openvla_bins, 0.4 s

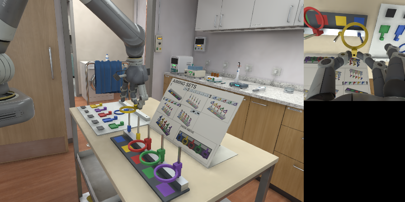R -63 10 815, 2 92 39, -55 -31 78, 10, tips 0 -18 175, 30 95 176, 0 15 177, -30 94 176. Base. Camera 431, 5 -96 -29

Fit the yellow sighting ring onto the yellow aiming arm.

143 139 90 128 128 128 0 128 128 128 128 128 128 128 128 128 128 128 128 128 128 128
